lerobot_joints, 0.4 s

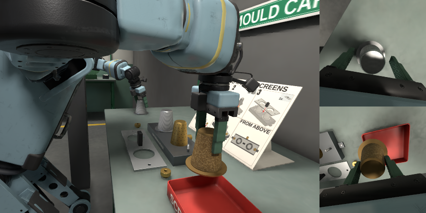R joints -30 104 57 115 97 -87 -144, 423 -411 149, 0 1 -100, 1 -100 -1, 60. L joints 107 77 -93 126 62 -75 74, 451 386 60, 32 12 -94, 35 -94 0, 92. Torso joints 412. Base. Camera 187 -752 318, 31 92 -23, 95 -31 4
{"right_j1.pos": -29.5, "right_j2.pos": 103.9, "right_j3.pos": 56.6, "right_j4.pos": 114.8, "right_j5.pos": 97.5, "right_j6.pos": -86.6, "right_j7.pos": -144.3, "right_grip.pos": 54, "left_j1.pos": 107.1, "left_j2.pos": 77.4, "left_j3.pos": -93.4, "left_j4.pos": 125.7, "left_j5.pos": 61.5, "left_j6.pos": -74.9, "left_j7.pos": 73.8, "left_grip.pos": 83, "t1.pos": 412.1, "forward.pos": 0.0, "left.pos": 0.0, "turn_left.pos": 0.0}

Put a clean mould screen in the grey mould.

{"right_j1.pos": -29.4, "right_j2.pos": 97.7, "right_j3.pos": 53.8, "right_j4.pos": 111.5, "right_j5.pos": 93.5, "right_j6.pos": -86.5, "right_j7.pos": -152.6, "right_grip.pos": 49, "left_j1.pos": 107.1, "left_j2.pos": 77.4, "left_j3.pos": -93.5, "left_j4.pos": 125.7, "left_j5.pos": 61.5, "left_j6.pos": -74.9, "left_j7.pos": 73.8, "left_grip.pos": 83, "t1.pos": 412.1, "forward.pos": -0.1, "left.pos": 0.2, "turn_left.pos": 0.0}
